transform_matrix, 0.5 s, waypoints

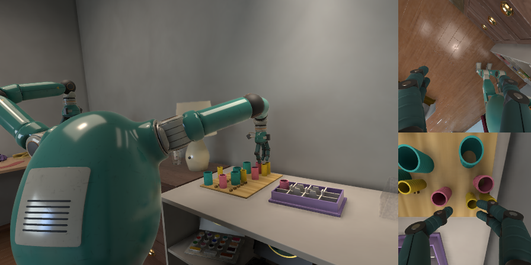R 546 -552 100, 1 -1 -100, 86 -50 1, 43, tips 0 -31 145, 12 29 146, -12 30 146. L 376 379 300, 0 0 -100, 0 -100 0, 126, tips 0 75 145, 12 -74 147, -12 -74 147. Base. Camera -668 -456 404, 98 18 -12, 17 -98 -7
right matrix: 0.502 0.865 0.008 0.546 0.865 -0.502 -0.006 -0.552 -0.001 0.010 -1.000 0.100; gripper: 0.043; thumb: 0.000 -0.031 0.145; index: 0.012 0.029 0.146; middle: -0.012 0.030 0.146
left matrix: 1.000 0.001 0.001 0.376 0.001 -1.000 0.001 0.379 0.001 -0.001 -1.000 0.300; gripper: 0.126; thumb: 0.000 0.075 0.145; index: 0.012 -0.074 0.147; middle: -0.012 -0.074 0.147
base: 0.000 0.000 0.000

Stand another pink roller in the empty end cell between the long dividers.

right matrix: 0.502 0.865 0.015 0.604 0.865 -0.502 -0.011 -0.538 -0.002 0.018 -1.000 0.094; index: 0.012 0.030 0.146
left matrix: 1.000 0.001 0.001 0.376 0.001 -1.000 0.000 0.379 0.001 0.000 -1.000 0.300
